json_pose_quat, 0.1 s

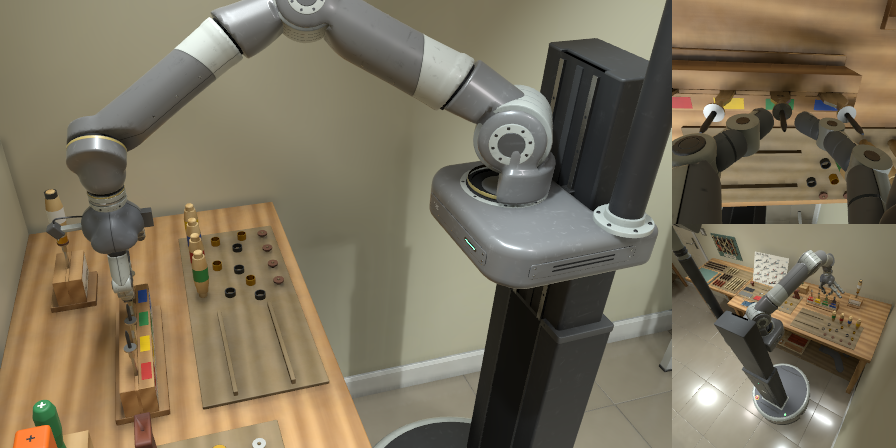R 707 -162 1014, 0 -6 -100, -3 -100 6, 19, tips 0 -22 176, 30 123 159, 0 20 178, -30 125 157. Base. Camera 631 819 1721, -26 -80 -54, -95 31 1
{"arm": {"position": [0.707, -0.162, 1.014], "rotation": [0.032, 0.999, -0.015, 0.001], "gripper": 0.019, "thumb": [0.000, -0.022, 0.176], "index": [0.030, 0.123, 0.159], "middle": [0.000, 0.020, 0.178], "ring": [-0.030, 0.125, 0.157]}, "base": [0.000, 0.000, 0.000]}

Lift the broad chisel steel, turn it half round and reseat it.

{"arm": {"position": [0.707, -0.162, 1.012], "rotation": [0.032, 0.999, -0.016, 0.002], "thumb": [0.000, -0.022, 0.175], "index": [0.030, 0.125, 0.157], "ring": [-0.030, 0.124, 0.158]}}
